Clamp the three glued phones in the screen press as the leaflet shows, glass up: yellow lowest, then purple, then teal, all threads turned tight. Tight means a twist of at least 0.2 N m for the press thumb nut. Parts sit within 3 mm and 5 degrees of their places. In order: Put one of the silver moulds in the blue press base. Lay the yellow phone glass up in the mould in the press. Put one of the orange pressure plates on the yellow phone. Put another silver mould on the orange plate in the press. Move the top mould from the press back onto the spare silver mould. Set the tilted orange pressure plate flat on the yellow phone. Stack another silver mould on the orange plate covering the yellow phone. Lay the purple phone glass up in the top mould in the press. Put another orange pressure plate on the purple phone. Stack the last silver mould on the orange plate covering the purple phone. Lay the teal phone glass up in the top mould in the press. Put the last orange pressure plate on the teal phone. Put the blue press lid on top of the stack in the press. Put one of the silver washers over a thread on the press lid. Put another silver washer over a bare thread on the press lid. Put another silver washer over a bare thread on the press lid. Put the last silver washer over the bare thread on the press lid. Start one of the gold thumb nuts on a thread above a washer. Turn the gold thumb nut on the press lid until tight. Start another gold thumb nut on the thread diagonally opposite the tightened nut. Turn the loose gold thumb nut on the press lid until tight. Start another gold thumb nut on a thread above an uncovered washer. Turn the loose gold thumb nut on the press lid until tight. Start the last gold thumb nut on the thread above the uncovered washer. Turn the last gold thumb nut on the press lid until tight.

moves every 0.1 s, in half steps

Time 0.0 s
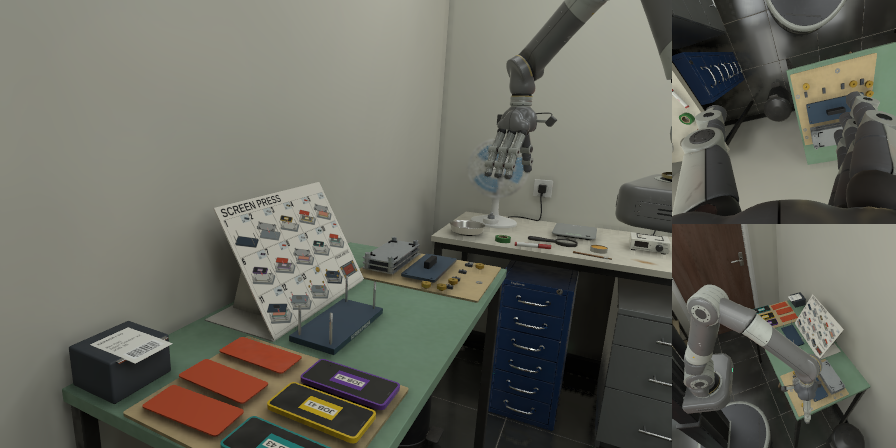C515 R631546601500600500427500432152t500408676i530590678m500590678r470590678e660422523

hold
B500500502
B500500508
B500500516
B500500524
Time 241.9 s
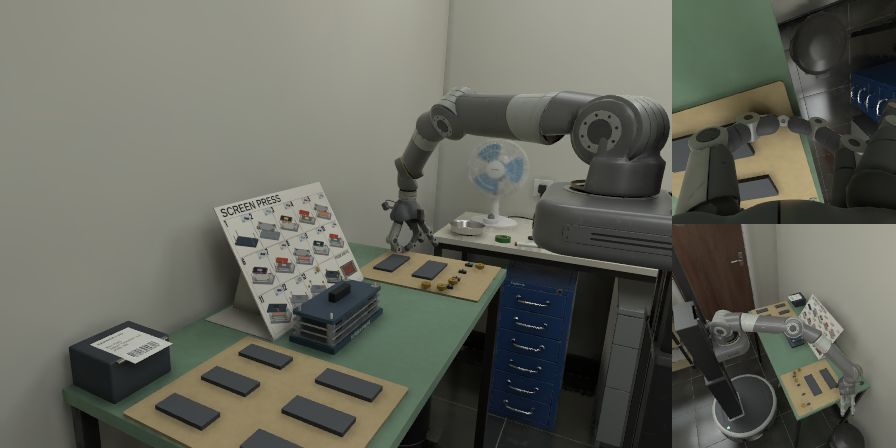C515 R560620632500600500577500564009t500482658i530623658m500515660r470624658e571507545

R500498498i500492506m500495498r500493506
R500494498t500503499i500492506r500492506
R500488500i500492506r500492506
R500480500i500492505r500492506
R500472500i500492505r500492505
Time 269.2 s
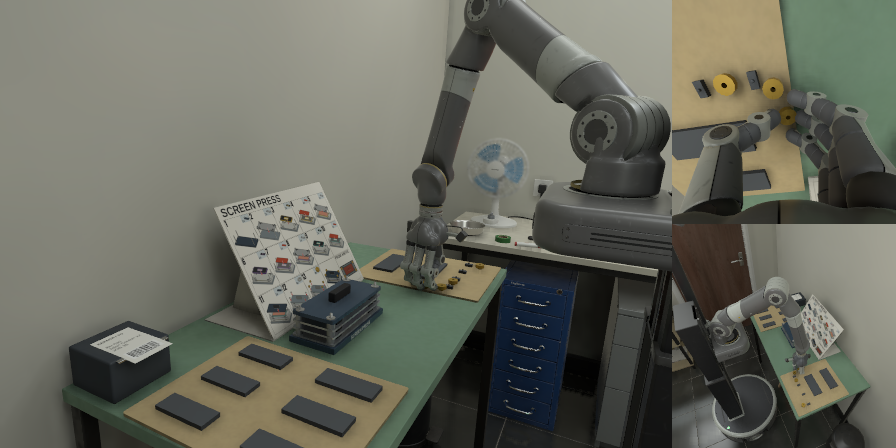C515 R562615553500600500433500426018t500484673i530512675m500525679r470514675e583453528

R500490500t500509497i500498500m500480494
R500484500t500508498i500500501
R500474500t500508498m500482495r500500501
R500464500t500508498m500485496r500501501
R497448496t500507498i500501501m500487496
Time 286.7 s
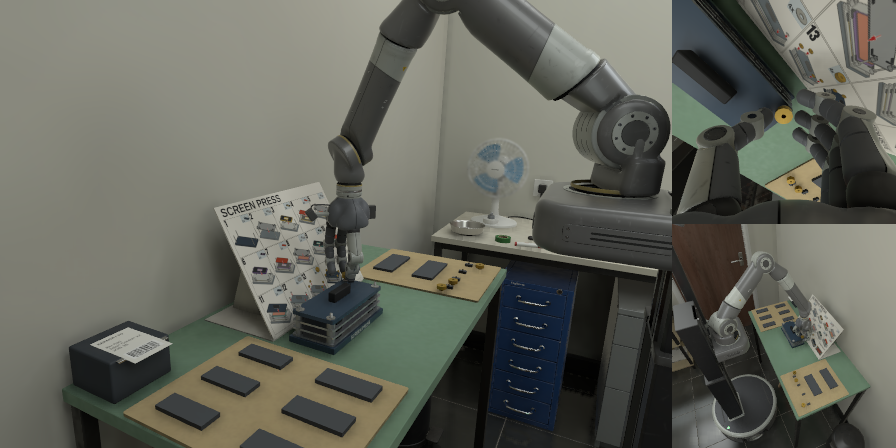C515 R507597522500600500464500593029t500473676i530525678m500525678r470525678e546450475

R502500500500394500500
R500500500500394500500
R500500500500394500500
R500498500500394500500
R500498500500394498500
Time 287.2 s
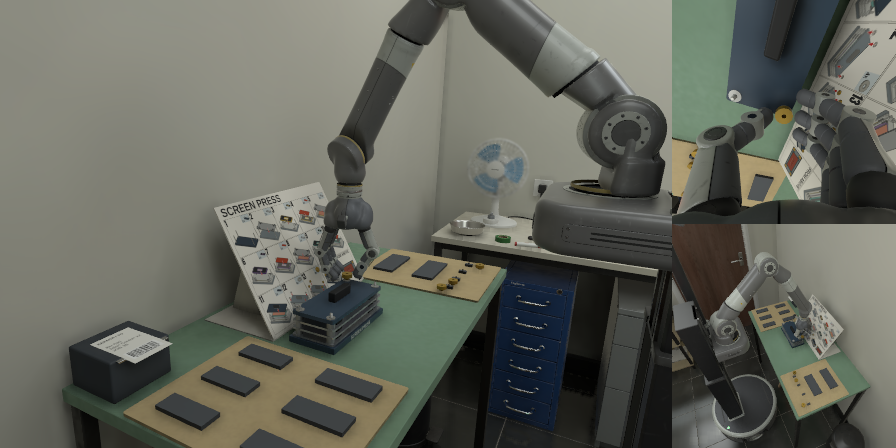C515 R507597522500600500401500515029t500473676i530525678m500525678r470525678e552447487

R500500500500396498500
R500502500498396500500e517500536
R500502500498394500500
R502500500500394500500
R500500500500394500500
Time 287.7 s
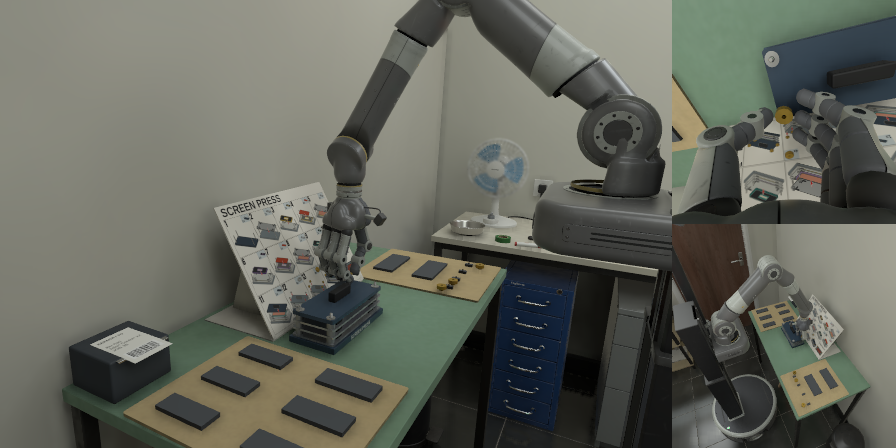C515 R507598522500600500436500423029t500473676i530525678m500525678r470525678e558447498

R500502500500394500500
R500502502500396500500
R500502500500408500500
R500500500500426500500
R500500500500458500500
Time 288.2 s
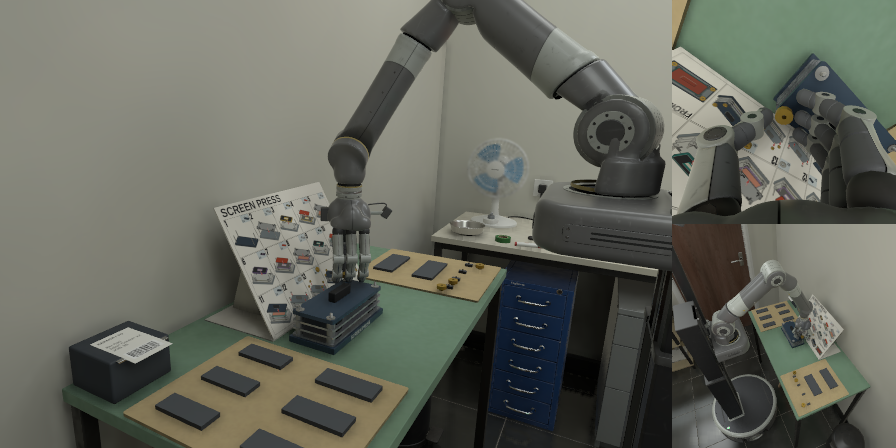C515 R507598522500600500512500401029t500473676i530525678m500525678r470525678e563448507

hold
hold
R500500500500500500500t500505500i500496500m500496500r500496500
Ri500495500r500495500
Rt500505500i500495500m500495500r500495500
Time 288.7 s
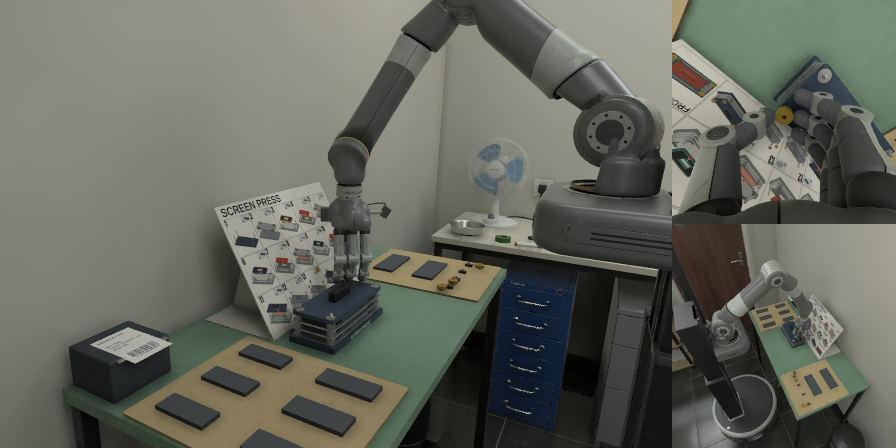C515 R507598522500600500518500402024t500476676i530521678m500523678r470521678e563448507

Rt500503499i500499500m500499500r500499500
Rt500509496i500497498m500495498r500497498
Rt500515493i500494497m500492497r500494497
R500500498500506500500t500513495i500495498m500493497r500495498
R502500498500534500500i500496499m500491497r500496499
R502498498500566500500t500512496m500490497
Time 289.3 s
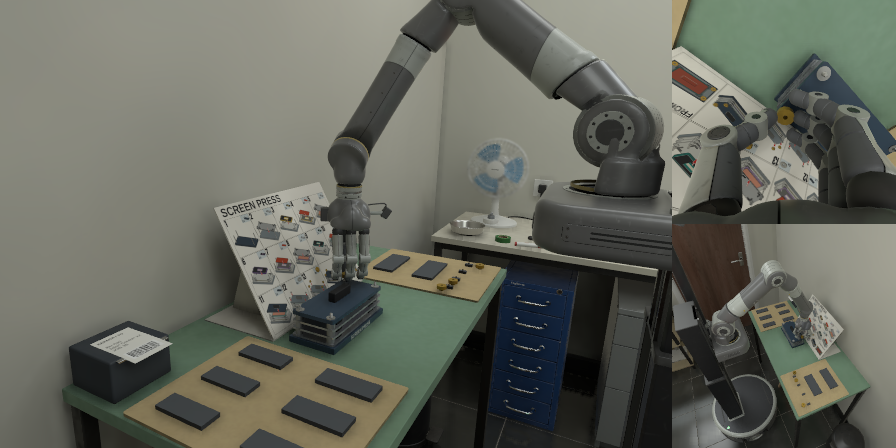C515 R507598522500600500507500400021t500479675i530515676m500523678r470515676e562448507

R499498496500592500500
R499498496500608500500
R499498496500612500500t500511496e476494457
R499500496500614500500t500510497
R497500496500614500500
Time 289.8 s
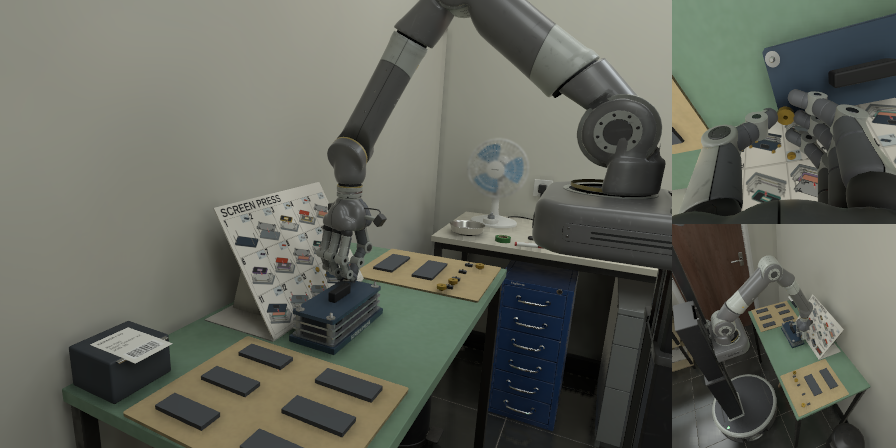C515 R508598522500600500420500440021t500479675i530514675m500523678r470514675e557447497

R498498498500614500500t500509497i500501501m500490498r500501501
R498498498500614500500m500491498
R496500499502612500500t500508498
R496500501502612500500t500507497i500501500r500501500e474506449
R496500501500614500500t500506498m500492498
